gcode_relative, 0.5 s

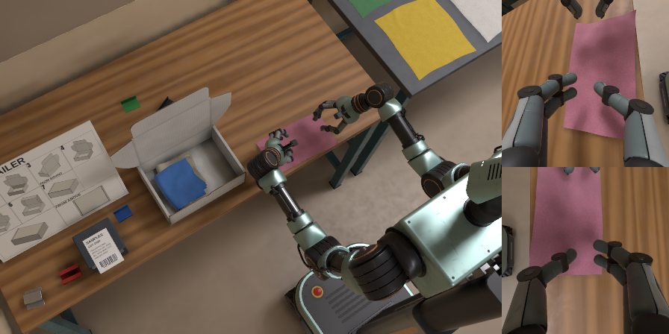R 567 -77 866, 33 52 -79, 92 -1 38, 23, tips 0 -21 145, 12 19 146, -12 19 146. L 569 65 865, 30 -67 -68, -91 1 -41, 23, tips 0 20 145, 12 -19 146, -12 -19 146. Base. Camera 76 652 2476, 28 -25 -93, -56 -83 6

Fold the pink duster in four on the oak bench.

T1 G91 G1 X3.5 Y0.8 Z-0.9 A-0.2 B0.5 C-0.1 S23.2
T2 G91 G1 X2.0 Y-2.8 Z-0.5 A-0.4 B0.5 C-0.3 S22.5
